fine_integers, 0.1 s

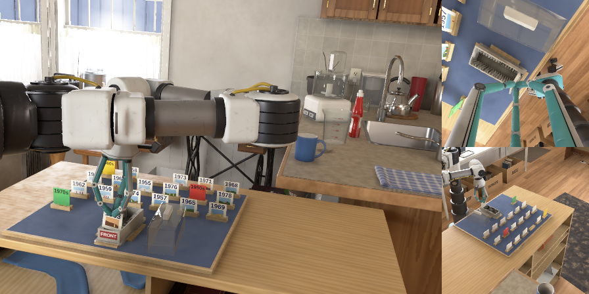R 227 -395 93, 9 6 -99, -70 71 -2, 0, tips 0 -7 199, 4 4 199, -4 4 199. Base. Camera -772 -22 561, 80 -54 -27, -54 -84 8
22661,-39487,9267,-11571,28108,297,0,0,-680,19943,423,373,19868,-429,373,19885,0,0,0

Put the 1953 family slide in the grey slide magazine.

22866,-39318,8591,-11774,28580,-39,1029,0,829,19386,-1175,-632,19068,1169,-631,19085,-5,2,-1
